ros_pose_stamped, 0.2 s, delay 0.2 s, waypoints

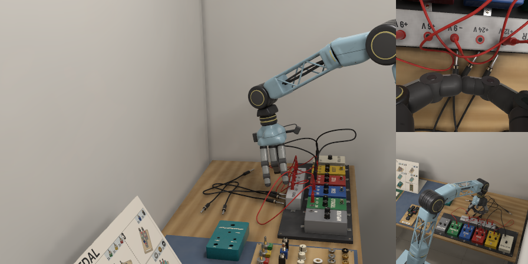R 694 -129 94, -19 2 -98, -17 98 5, 0, tips 0 -11 156, 30 95 176, 0 6 158, -30 95 176. Base. Camera 241 1500 722, 41 -87 -27, -91 -41 -5
pose: {position: {x: 0.6941, y: -0.1291, z: 0.0936}, orientation: {x: 0.087, y: -0.991, z: -0.018, w: 0.096}}
gripper: {position: 0.0000}
thumb: {thumb_x: 0.0000, thumb_y: -0.0108, thumb_z: 0.1564}
index: {index_x: 0.0303, index_y: 0.0951, index_z: 0.1763}
middle: {middle_x: 0.0000, middle_y: 0.0064, middle_z: 0.1577}
ring: {ring_x: -0.0303, ring_y: 0.0952, ring_z: 0.1759}
base: {forward: 0.0000, left: 0.0000, turn_left: 0.000}

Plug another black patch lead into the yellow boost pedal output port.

pose: {position: {x: 0.7290, y: -0.1268, z: 0.0641}, orientation: {x: 0.087, y: -0.991, z: -0.061, w: 0.079}}
gripper: {position: 0.0045}
thumb: {thumb_x: 0.0000, thumb_y: -0.0155, thumb_z: 0.1574}
index: {index_x: 0.0303, index_y: 0.1232, index_z: 0.1589}
middle: {middle_x: 0.0000, middle_y: 0.0136, middle_z: 0.1598}
ring: {ring_x: -0.0303, ring_y: 0.1241, ring_z: 0.1567}
base: {forward: -0.0009, left: 0.0000, turn_left: 0.000}
